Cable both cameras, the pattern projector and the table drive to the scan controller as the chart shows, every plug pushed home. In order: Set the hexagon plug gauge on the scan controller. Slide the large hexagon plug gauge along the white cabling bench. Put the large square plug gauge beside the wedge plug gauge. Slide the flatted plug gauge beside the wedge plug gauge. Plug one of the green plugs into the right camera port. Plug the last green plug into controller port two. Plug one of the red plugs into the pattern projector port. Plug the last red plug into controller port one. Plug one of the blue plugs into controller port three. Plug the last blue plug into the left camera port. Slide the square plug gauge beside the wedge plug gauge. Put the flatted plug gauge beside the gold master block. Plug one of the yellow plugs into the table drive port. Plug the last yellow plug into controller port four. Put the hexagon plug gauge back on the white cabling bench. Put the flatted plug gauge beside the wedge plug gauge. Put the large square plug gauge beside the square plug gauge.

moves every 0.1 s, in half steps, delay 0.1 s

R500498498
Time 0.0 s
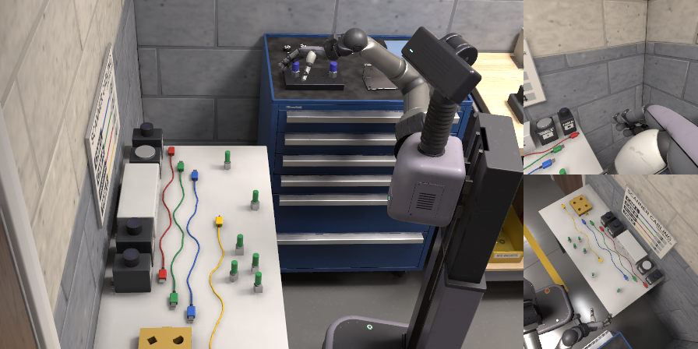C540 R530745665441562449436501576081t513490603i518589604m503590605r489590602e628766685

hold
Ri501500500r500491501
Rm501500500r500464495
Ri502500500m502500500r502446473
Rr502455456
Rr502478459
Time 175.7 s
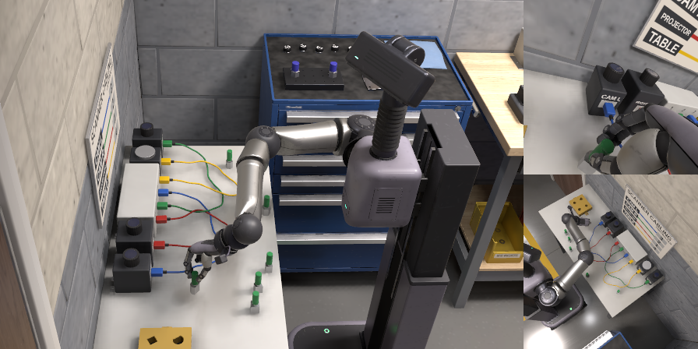C540 R471801517479593471418500557009t513527604i520549605m506549606r492534549e508755590

R589466565t500512496r500501499
R587468561i499495498r500501499e502452552
R575474553e510438539
R562478545e511444533
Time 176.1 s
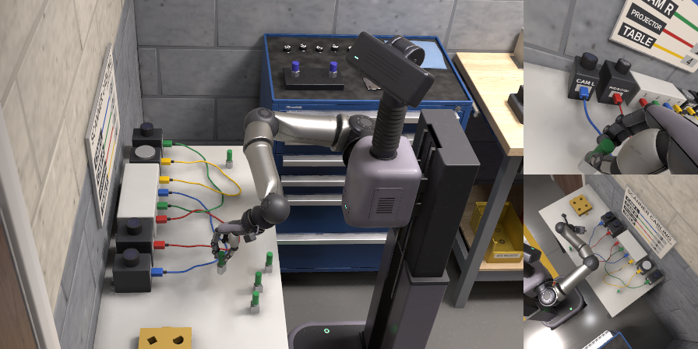C540 R486795529479593471418500557009t513527604i519548605m505549605r492535547e507749601

R541486530e507468521
Re504486510
hold
hold
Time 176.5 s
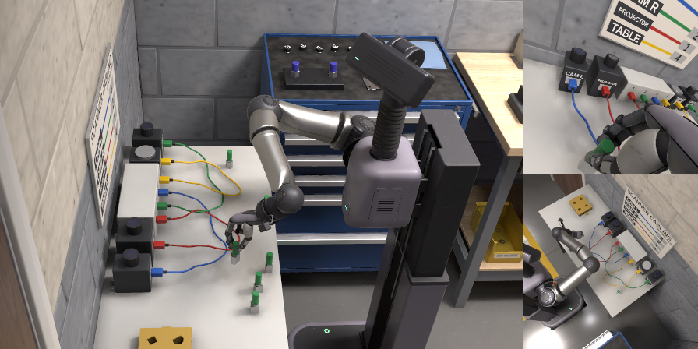C540 R493793534479594471418500557009t513527604i519548604m505549605r492536547e508741606

R515500481e505486481
R527502467e512478458
R531514463e511484454
R524532470
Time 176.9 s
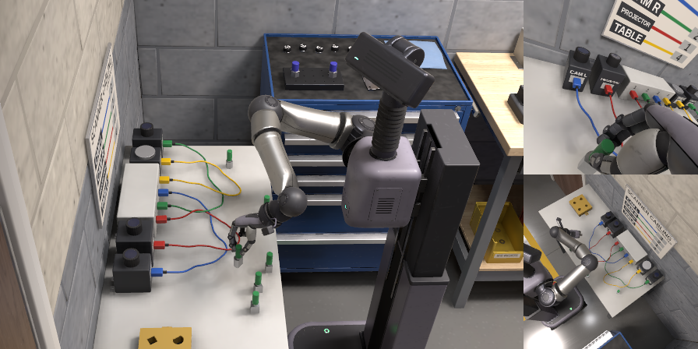C540 R495794530480594471418500557009t513527604i519548604m505548605r492536547e509739602

R514556484
R505572493
R502570500
R502556500
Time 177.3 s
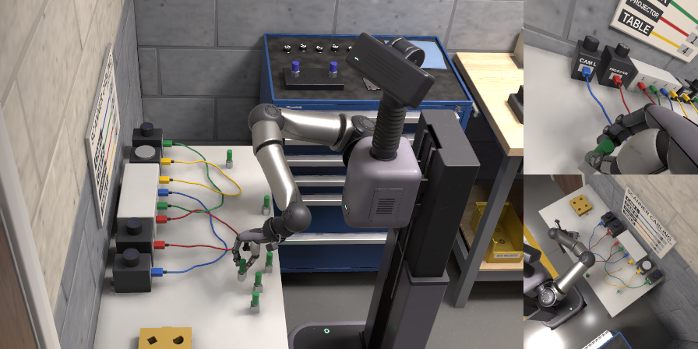C540 R498804527480594472418500557009t513527604i519548604m505548605r492536547e510742596

R502530500t499512496i500496499r500501500
R502512500
hold
hold
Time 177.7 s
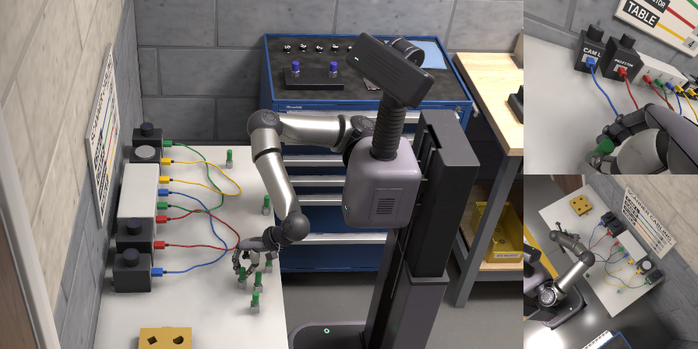C540 R498810527480594471418500557009t513527604i520548605m505549605r492536547e509745595

Rt499509497i499497499m500493497
Rt500503499i500499500m500498499
Rt500499500i500501500m500501500
Rt500498500i500502500m500502500
